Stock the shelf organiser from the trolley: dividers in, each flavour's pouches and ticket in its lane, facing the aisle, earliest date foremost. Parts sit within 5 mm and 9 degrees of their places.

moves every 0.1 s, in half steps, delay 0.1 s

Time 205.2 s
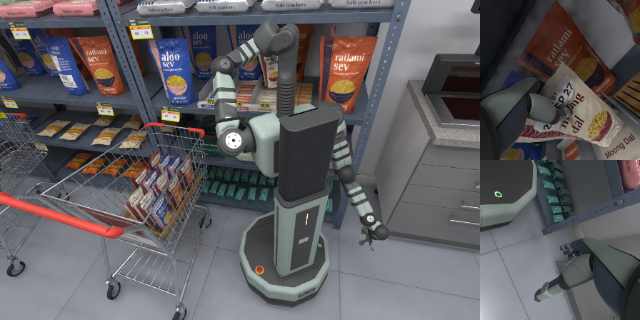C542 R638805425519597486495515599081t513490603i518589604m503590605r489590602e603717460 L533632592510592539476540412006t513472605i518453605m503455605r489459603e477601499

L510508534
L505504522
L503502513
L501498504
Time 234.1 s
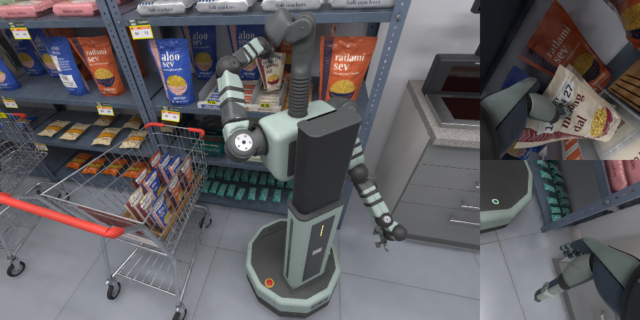C542 R648795418520597487488515598081t513490603i518589604m503590605r489590602e611706450 L528632582510593536476537410006t513471605i518453605m503452605r489457602e481595483

L489502496500512500500
L487504497502514499500
L487506497502514499500
L487508497500514500500
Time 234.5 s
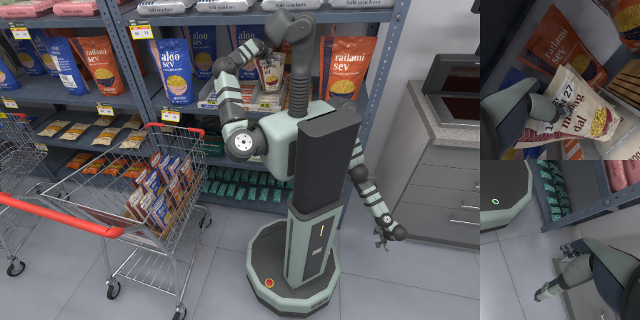C542 R648795418520597487488515598081t513490603i518589604m503590605r489590602e611706450 L525633582513593535468537413006t513471605i518453605m503452605r489457602e476596483

L487512497500512500500
L492514496500510500500
L495514497500506500500
L496512498
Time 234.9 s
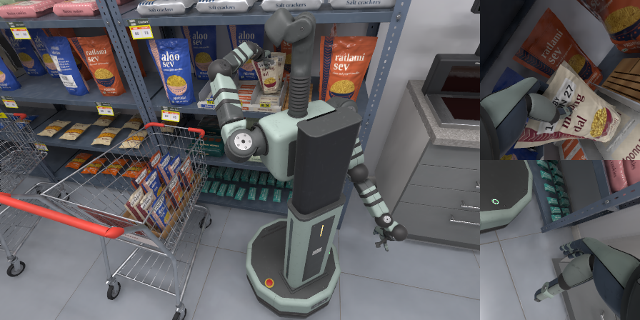C542 R648795418520597487488515598081t513490603i518589604m503590605r489590602e611706450 L524636582516593534461537416006t513471605i518453605m503452605r489457602e473598484

L500512500500502500500
L504510502
L509506505
L512504508
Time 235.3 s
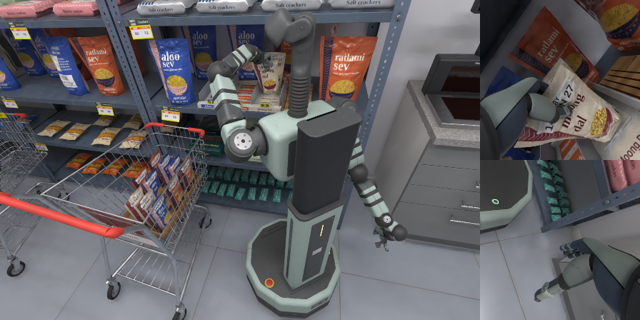C542 R648795418520597487488515598081t513490603i518589604m503590605r489590602e611706450 L524639583516593533460537416006t513471605i518453605m503452605r489457602e474600485

L515502511
L515502511
L513502510
L512500508
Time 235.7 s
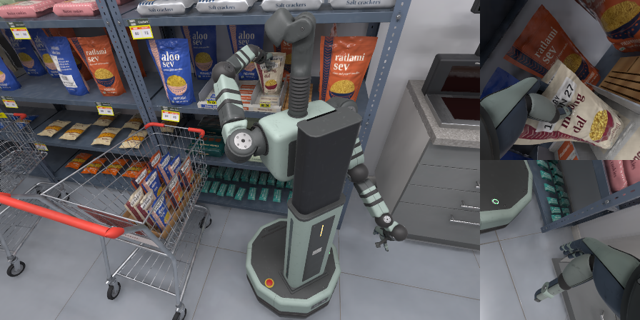C542 R648795418520597487488515598081t513490603i518589604m503590605r489590602e611706450 L527640586516593533460537416006t513470605i518453605m503452605r489457602e478601487

L508500506
L505500503
hold
hold
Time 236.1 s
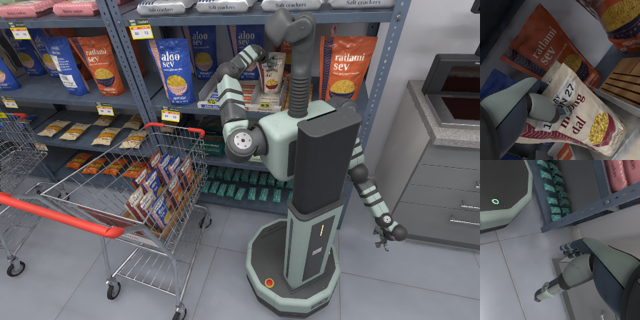C542 R648795418520597488488515598081t513490603i518589604m503590605r489590602e611706450 L529640588516593533460537416006t513470605i518453605m503452605r489458602e481602488

L499498498
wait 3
Lt500500499i500499500m500497500r500496500
Lt500506500i500493501m500492501r500492500
Lt500509500i500489500m500489500r500484500
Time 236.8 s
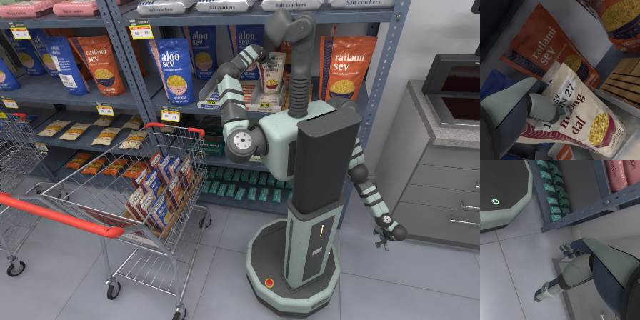C542 R648795418520597487488515598081t513490603i518589604m503590605r489590602e611706450 L529640588516593533460537416008t513471604i518451606m503451605r489456602e481603488

Lt500509500i500490499
Li500494499
Lr500496500
hold
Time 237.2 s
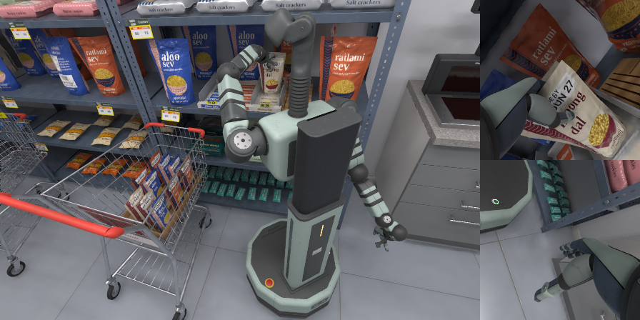C542 R648795418520597487488515598081t513490603i518589604m503590605r489590602e611706450 L529640588516593533460537416026t513480604i518441605m503441605r489442602e481603488

Li500499500m500499500r500498500
L499490496502496499500t500504500i500496500m500496500r500495500
L499480496504494499500t500505500i500495500m500495500r500495500
L499462496507490496500
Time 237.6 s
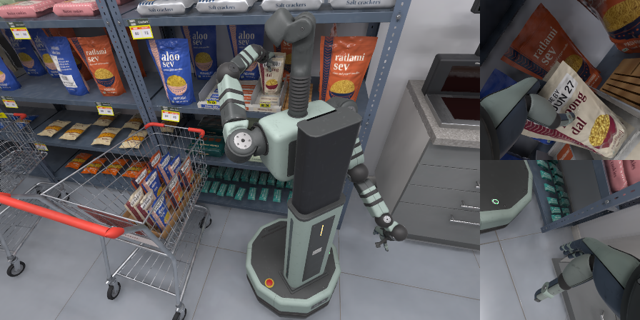C542 R648795418520597487488515598081t513490603i518589604m503590605r489590602e611706450 L529638588515592535462538416033t513483604i518438605m503438605r489437602e481602488

L501450494510484497500e502482490
L500440490512482495500
L496440483512482495500t500501500
L488444463510484497500
